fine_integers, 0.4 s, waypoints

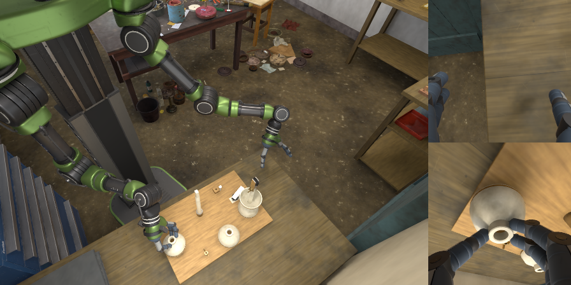R 518 -147 899, 34 15 -93, -42 91 0, 25, tips 0 -21 145, 12 21 146, -12 21 146. L 620 457 874, 49 -12 -86, -44 -89 -13, 126, tips 0 75 145, 12 -74 147, -12 -74 147. Base. Camera 826 -237 1890, -40 45 -80, 76 65 -1
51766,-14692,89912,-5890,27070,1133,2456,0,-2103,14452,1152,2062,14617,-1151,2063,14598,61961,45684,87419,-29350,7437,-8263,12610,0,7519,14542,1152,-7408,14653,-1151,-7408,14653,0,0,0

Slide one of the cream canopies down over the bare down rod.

51546,-11859,99023,-7352,26755,1391,943,0,-1219,14162,1152,1441,14490,-1151,1217,14368,61881,45700,87398,-29347,7438,-8245,12610,0,7519,14542,1151,-7410,14652,-1152,-7410,14652,-11,3,1
